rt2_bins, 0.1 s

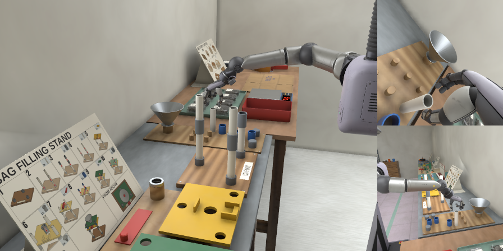R 604 -345 133, 0 0 -100, 100 1 0, 44, tips 13 11 104, 20 68 105, 6 67 106, -8 34 55. Base. Camera 262 1096 617, 28 -89 -37, -95 -30 -1

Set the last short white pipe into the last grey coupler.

0 128 128 120 128 127 128 148 128 128 128 128 128 128 128 128 128 128 128 128 128 128 128
